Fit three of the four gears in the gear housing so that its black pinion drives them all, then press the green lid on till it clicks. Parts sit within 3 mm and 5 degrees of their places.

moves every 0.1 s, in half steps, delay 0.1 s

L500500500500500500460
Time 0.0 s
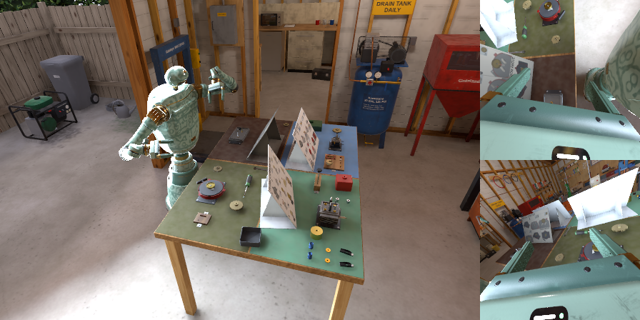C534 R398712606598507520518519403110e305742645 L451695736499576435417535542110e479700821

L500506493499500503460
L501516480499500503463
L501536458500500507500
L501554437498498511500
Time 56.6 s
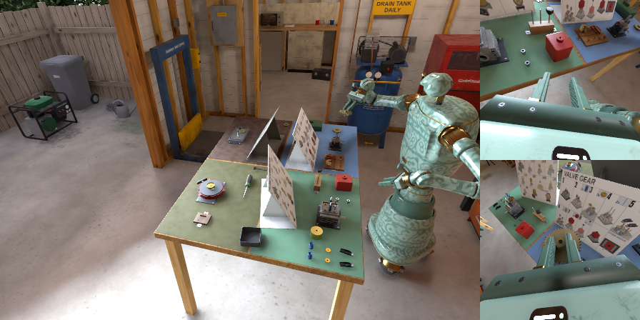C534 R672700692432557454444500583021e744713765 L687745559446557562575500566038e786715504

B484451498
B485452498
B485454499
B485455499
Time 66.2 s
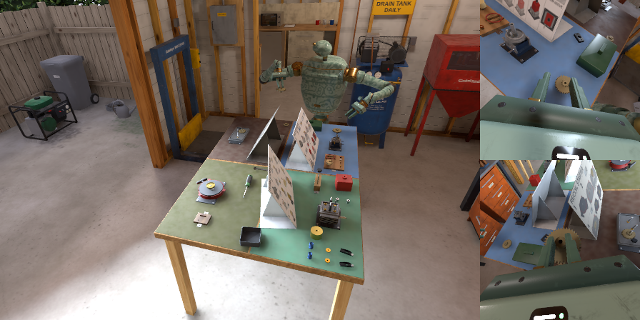C534 R576700804509557419401500489021e546713900 L698749757422559480475500597038e797714813

L464562525503492490500
L471552523502494492500e485472458
L482536518501496496500e489500480
L490520512501498498500e493518496
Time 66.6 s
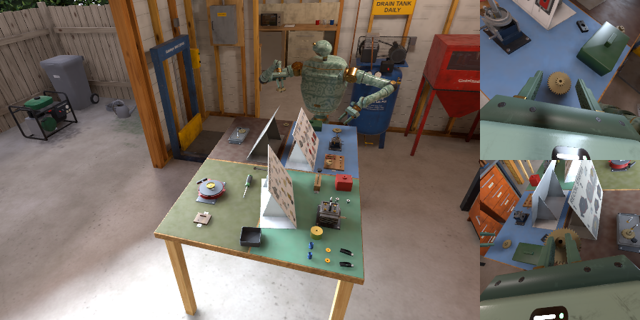C534 R575700804509557419401500489021e546713900 L691761762426563478471500596065e794708806

L494510507e498518501
L498502501
hold
hold
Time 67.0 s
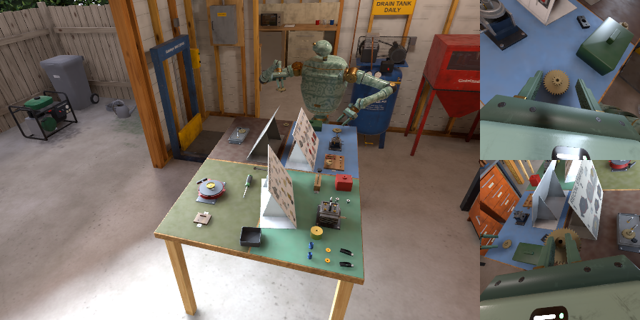C534 R576700804509557419401500489021e546713900 L689764763427564477470500595065e794711806

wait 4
L499500502
hold
hold
L494506498500500500490
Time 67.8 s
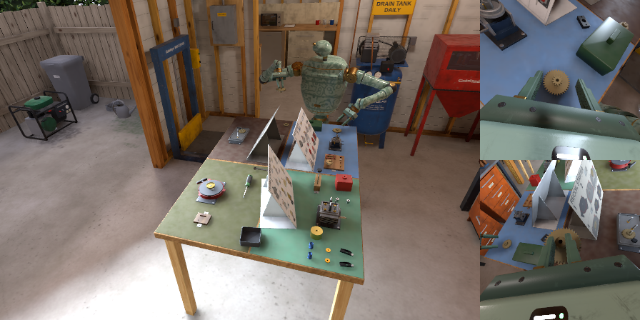C534 R576700804509557419401500489021e546713900 L689764764427564477470500595065e794711806

L485518496
L478530496
L476538497
L482538499
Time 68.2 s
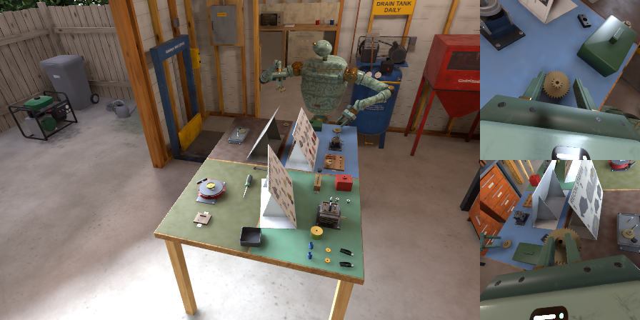C534 R576700804509557419401500489021e546713900 L686768763427564477470500595055e791719806

L492534500
L498524499
L500512500
L501504502
